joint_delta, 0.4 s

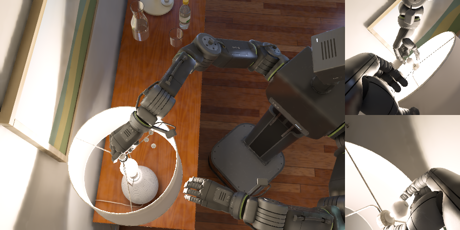R joints 124 26 -99 50 87 -64 26, 711 -223 690, 31 0 -95, 95 -1 31, 26, tips 13 13 105, 13 66 106, 5 37 62, -9 34 56, -18 33 50. L joints 110 20 -69 60 115 -58 -21, 615 -16 709, 25 -44 -86, -37 78 -51, 33, tips 13 -17 104, 17 -62 105, 3 -62 105, -11 -64 103, -23 -65 92. Torso joints 943. Camera 743 23 1554, -24 -27 -93, -76 65 1

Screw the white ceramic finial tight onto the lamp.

R512485511468508481478509t500492500i499508500m500500500l500500500 L492584506627491509555501t500500500i500500500m500500500r500500500l500500500
